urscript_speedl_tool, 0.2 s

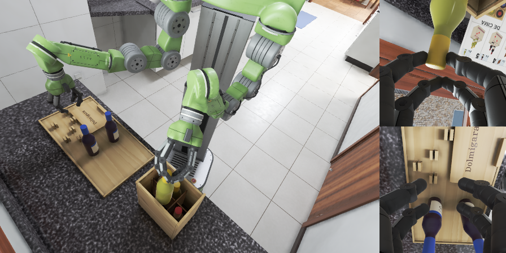R -409 670 603, 0 100 0, 59 0 81, 38, tips 19 -27 146, 18 27 147, -18 27 147, -18 -27 147. L 26 495 233, -23 66 -71, 97 19 -14, 18, tips 19 10 145, 18 -25 146, -18 -5 145, -18 4 145. Base. Camera 874, 12 77 63, 99 -15 0

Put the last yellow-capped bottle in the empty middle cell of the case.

speedl(in_tool([0.000, 0.000, 0.000, 0.00, 0.00, 0.00]), a=5) # right
rq_move(178) # right
set_thumb([0.000, 0.000, 0.000]) # right
set_index([0.000, 0.000, 0.000]) # right
set_middle([0.000, 0.000, 0.000]) # right
set_ring([0.000, 0.000, 0.000]) # right
speedl(in_tool([0.092, 0.022, 0.087, 0.00, 0.00, 0.00]), a=5) # left
rq_move(248) # left
set_thumb([0.000, 0.000, 0.000]) # left
set_index([0.000, 0.000, 0.000]) # left
set_middle([0.000, 0.000, 0.000]) # left
set_ring([0.000, 0.000, 0.000]) # left
set_base([0.000, 0.000, 0.00])
